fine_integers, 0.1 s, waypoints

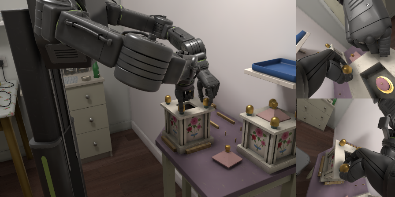R 392 -42 176, 0 -3 -100, 6 100 -3, 12, tips 10 23 104, 14 59 105, 6 36 58, -8 34 52, -18 33 47. L 486 9 176, -1 3 -100, -53 85 3, 14, tips 13 -21 104, 12 -59 105, 6 -36 58, -8 -34 52, -18 -33 47. Base. Camera 352 -877 555, -8 92 -37, 100 6 -6
39234,-4177,17632,-959,-31384,489,1164,1039,2322,10362,1388,5874,10528,571,3617,5821,-773,3357,5167,-1752,3283,4672,48582,932,17625,8701,-30132,-458,1410,1277,-2119,10418,1220,-5940,10516,574,-3638,5820,-789,-3368,5201,-1816,-3312,4715,0,0,0

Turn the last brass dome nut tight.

39554,-3864,17968,7475,-30547,-13,1123,977,2395,10342,1403,5713,10505,569,3617,5703,-777,3360,5169,-1726,3283,4682,48795,886,17768,16601,-26712,-97,1388,1292,-2005,10417,1228,-5786,10503,573,-3645,5854,-791,-3371,5227,-1762,-3308,4561,25,70,3
